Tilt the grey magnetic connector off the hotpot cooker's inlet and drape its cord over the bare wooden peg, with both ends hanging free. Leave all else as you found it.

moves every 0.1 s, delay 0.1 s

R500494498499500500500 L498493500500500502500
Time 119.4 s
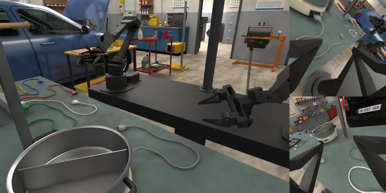C524 R436551441486523404401504516066 L544571379406531512502469595066

R501493491501500500500 L504488497501500503500
R503490479504499498500 L513480492502501503500
R507488468507498497500 L521474486
R510490463509499496500 L524474482
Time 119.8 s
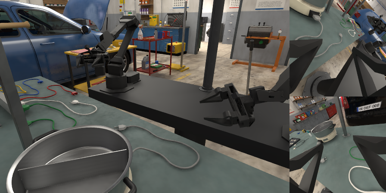C524 R436551438486527405401505516066 L546569379406531514503467594066

R512495464510500497500 L524477483
R512498466510501497500 L522479485499501501500
R510497473507501498500 L519482487
hold
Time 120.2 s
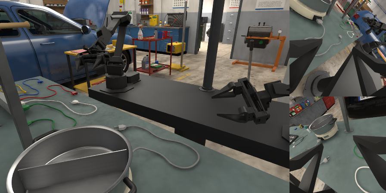C524 R440552428487539409402507517066 L553563374406530514503466594066

hold
L503494498
hold
hold
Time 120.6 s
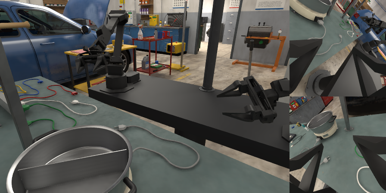C524 R441553426486542410402507518066 L556561373406531515504467594066

R508495483502501498500 L505490495
R516499469506502497500 L509486492
R528505452509504496500 L513484489
R536508442511507497500 L513484489
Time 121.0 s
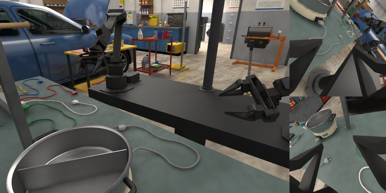C524 R443555421486547413402507520066 L557560371406531515504467594066

R540510436510509499500 L510488493
R543512434510510500500
R547515437508512500500
R549517441506513500500
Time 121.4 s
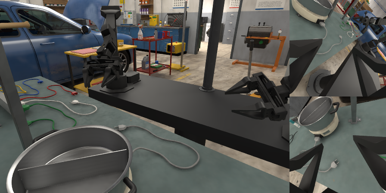C524 R455561403478559422405506531066 L560557369406530515504467594066

R551519443504513500500
R552519442503513501500
R551520442502514501500
R552521443501515501500
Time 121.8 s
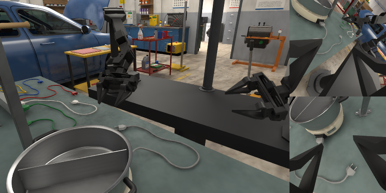C524 R470569386467564431411502545066 L560557369406531515504467594066

R552522446500515501500
R550522448500514501500
R545519456499512500500
R537514465498509500500
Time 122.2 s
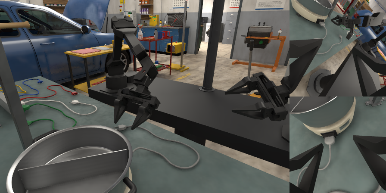C524 R485580370454565439419498558066 L560557369406531515504467594066

R525506477498506500500
R515497486
R508491492
hold
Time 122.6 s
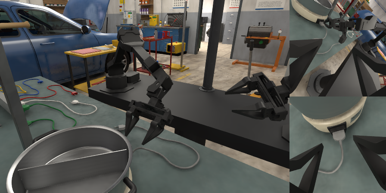C524 R492585363450565443423497564066 L560557369406531515504467594066

R503489495497499499495
R498494491
R493501487498500500494
R487508483
